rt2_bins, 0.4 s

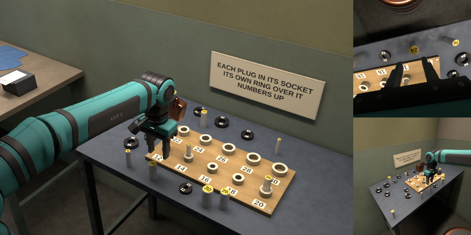R 527 -33 88, 0 0 -100, 5 100 0, 44. Camera -194 -516 830, 71 41 -58, 50 -86 0

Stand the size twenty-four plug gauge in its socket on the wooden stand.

0 122 131 120 128 128 128 153
